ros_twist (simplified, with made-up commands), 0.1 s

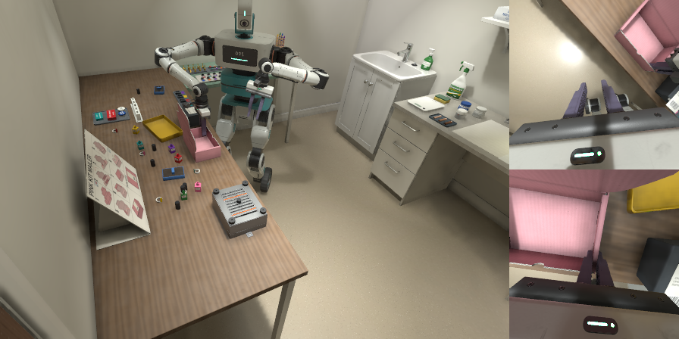R 451 -111 28, 0 0 -100, -74 -67 0, 9. L 444 171 191, 12 -15 -98, 4 -99 16, 36. Base. Camera 1764 490 953, -75 -17 -64, -26 96 5

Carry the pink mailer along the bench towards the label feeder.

right_twist: {linear: {x: 0.000, y: 0.000, z: 0.000}, angular: {x: 0.00, y: 0.00, z: 0.00}}
right_gripper: {position: 0.032}
left_twist: {linear: {x: 0.000, y: 0.000, z: 0.000}, angular: {x: 0.00, y: 0.00, z: 0.00}}
left_gripper: {position: 0.036}
cmd_vel: {linear: {x: 0.000, y: 0.000}, angular: {z: 0.00}}
